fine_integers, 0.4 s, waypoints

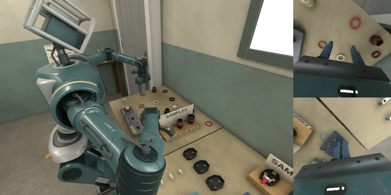R 285 -278 30, 0 0 -100, -54 -84 0, 4. L 451 192 82, 0 0 -100, 95 31 0, 56. Base. Camera 103 -684 598, 33 79 -53, 90 -43 -8
28545,-27772,2984,-30112,8886,-8,382,45075,19160,8156,18455,25422,-45,5562,0,0,0

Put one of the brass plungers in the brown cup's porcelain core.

28580,-27660,4511,-30074,9018,-11,0,53035,23621,7778,16663,26616,-52,5562,-21,3,-1
